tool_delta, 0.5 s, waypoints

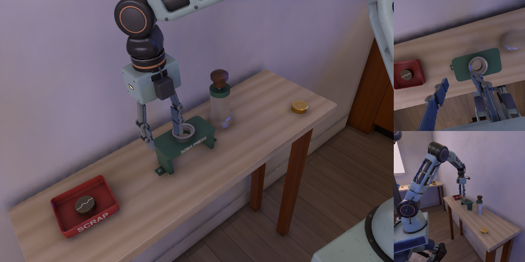R -112 468 513, 0 100 1, 78 0 62, 64. Base. Camera 597, -5 67 74, 100 8 0

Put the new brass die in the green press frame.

R480623492499499525500 B500500500
